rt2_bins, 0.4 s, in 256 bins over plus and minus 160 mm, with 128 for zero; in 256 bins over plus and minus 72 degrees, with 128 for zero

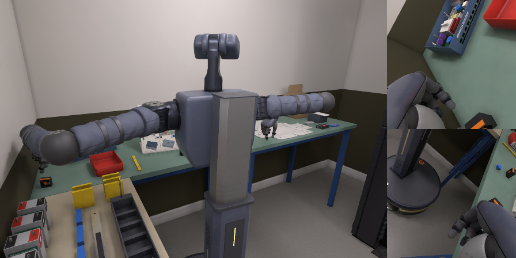R 287 -508 90, 3 -12 -99, -15 98 -13, 18, tips 15 24 124, 15 70 125, 7 44 73, -10 40 66, -21 39 60. L 303 670 90, 8 23 -97, -99 11 -5, 17, tips 15 -24 125, 16 -69 125, 6 -44 75, -10 -40 66, -22 -39 59. Base. Camera -730 380 547, 89 -34 -31, -36 -93 1

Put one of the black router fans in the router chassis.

0 128 128 128 128 128 128 206 128 128 128 128 128 128 128 128 128 128 128 128 128 128 128 128 128 123 128 128 128 210 128 128 128 128 128 128 128 128 128 128 128 128 128 128 128 128 128 128
